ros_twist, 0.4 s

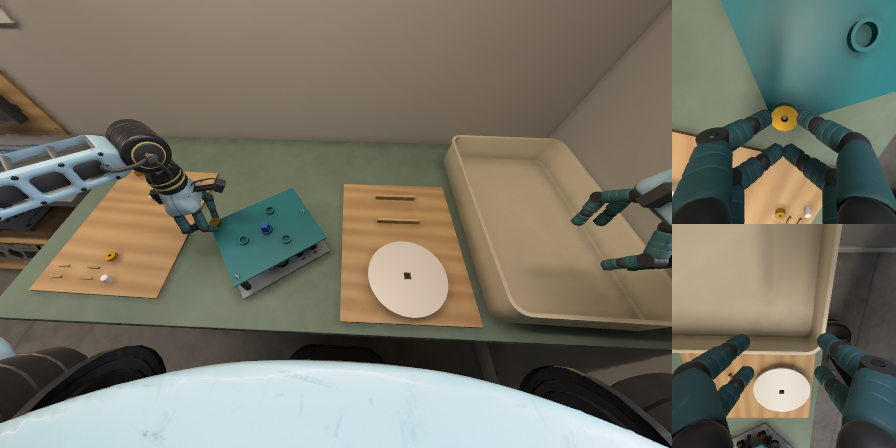R 315 -421 1039, 0 -1 -100, -100 -1 0, 63, tips 19 -40 131, 19 40 131, -19 40 131, -19 -40 131. L 410 333 896, -1 0 -100, -97 -25 0, 19, tips 19 18 131, 19 -17 131, -19 -7 128, -19 6 127. Base. Camera 122 3 1350, 55 2 -84, 4 -100 0

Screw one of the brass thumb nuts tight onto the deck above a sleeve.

right_twist: {linear: {x: 0.000, y: 0.000, z: 0.000}, angular: {x: 0.00, y: 0.00, z: 0.00}}
right_gripper: {position: 0.064}
right_thumb: {thumb_x: 0.000, thumb_y: 0.000, thumb_z: 0.000}
right_index: {index_x: 0.000, index_y: 0.000, index_z: 0.000}
right_middle: {middle_x: 0.000, middle_y: 0.000, middle_z: 0.000}
right_ring: {ring_x: 0.000, ring_y: 0.000, ring_z: 0.000}
left_twist: {linear: {x: 0.021, y: -0.003, z: 0.002}, angular: {x: -0.02, y: -0.01, z: -1.15}}
left_gripper: {position: 0.018}
left_thumb: {thumb_x: 0.000, thumb_y: 0.026, thumb_z: 0.008}
left_index: {index_x: 0.000, index_y: -0.040, index_z: 0.015}
left_middle: {middle_x: 0.000, middle_y: -0.006, middle_z: 0.002}
left_ring: {ring_x: 0.000, ring_y: 0.007, ring_z: 0.002}
cmd_vel: {linear: {x: 0.000, y: 0.000}, angular: {z: 0.000}}
